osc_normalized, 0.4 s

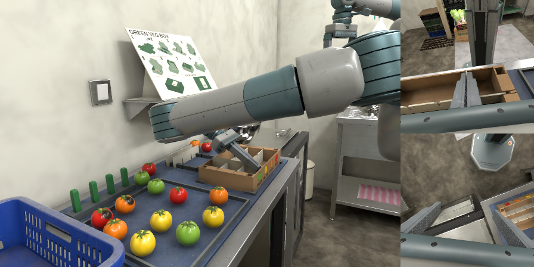R 490 -255 380, 0 0 -100, 0 100 0, 128. L 475 168 66, -70 -42 -57, -51 86 -1, 2. Base. Camera -190 709 405, 87 -43 -24, -45 -89 -5

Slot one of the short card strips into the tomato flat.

[0.000, 0.000, 0.000, 0.000, 0.000, 0.000, -1.00, 0.001, 0.004, -0.023, 0.000, 0.000, 0.000, 1.00, 0.000, 0.000, 0.000]
